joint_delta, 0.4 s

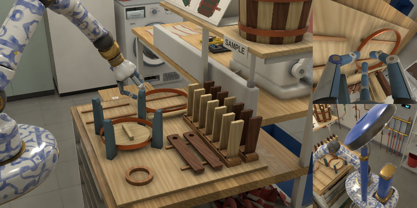R joints -32 37 2 99 -47 33 87, 576 238 956, 47 -13 -87, 84 -23 49, 26, tips 0 -22 146, 18 11 147, -18 10 146. Torso joints 573. Base. Camera 171 -1031 1565, 31 84 -44, 93 -36 -2

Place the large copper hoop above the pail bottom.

R498505496502495491504499t500500501i500500500m500500500 B500500500
